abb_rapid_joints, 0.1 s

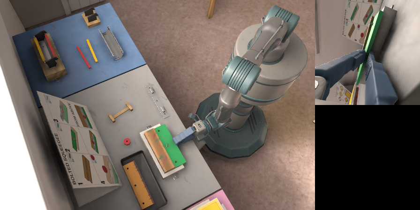R joints -48 71 117 27 -96 -86, 523 373 880, 93 36 -3, -3 -1 -100, 7. Torso joints 244. Base. Camera 665 822 2111, -7 -46 -88, -99 12 1
MoveAbsJ [-47.6,70.9,117.0,26.9,-95.6,-86.4], vmax, fine, tool0;
g_MoveTo 7.1;
Set_torso [243.7];
Set_base [0.0,0.0,0.0];

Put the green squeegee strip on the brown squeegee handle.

g_MoveTo 22.3;
